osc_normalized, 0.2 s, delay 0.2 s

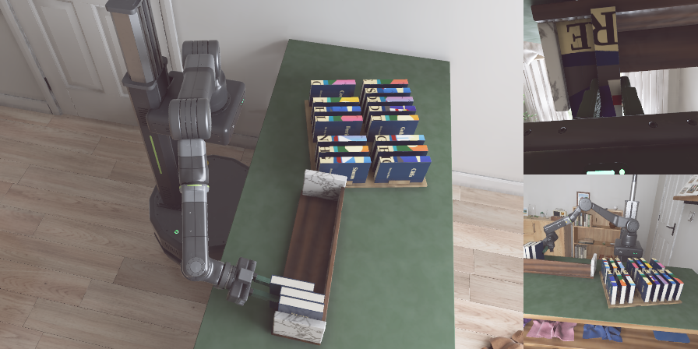R 450 -649 100, 96 1 -27, -1 100 0, 24. Base. Camera 531 -1148 1281, -14 59 -80, 97 23 0

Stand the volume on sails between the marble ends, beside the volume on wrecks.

[-0.002, 0.000, -0.005, 0.008, 0.004, 0.003, 0.29, 0.000, 0.000, 0.000]
